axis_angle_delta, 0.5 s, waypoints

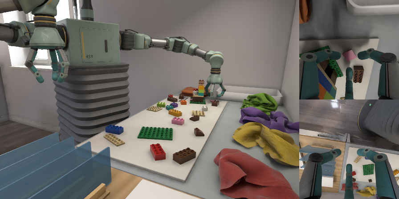R 349 -286 239, 0 0 -100, 0 100 0, 47, tips 0 -31 146, 27 16 147, -27 16 147. L 397 633 38, 0 0 -100, 66 75 0, 46, tips 0 31 133, 27 -15 133, -27 -15 133. Base. Camera 1009 -462 317, -72 65 -24, 67 74 0

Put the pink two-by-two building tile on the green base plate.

right position: 0.0 0.0 0.0; gripper: 4.7; thumb: 0.0 0.0 0.1; index: 0.0 0.0 0.0; middle: 0.0 0.0 0.0
left position: 0.4 -0.3 -3.0; rotation: 0.75 -0.65 -0.07 0.4; gripper: 4.6; thumb: 0.0 0.0 0.0; index: 0.0 -0.1 0.0; middle: 0.0 0.0 0.0
base: 0.0 0.0 0.0
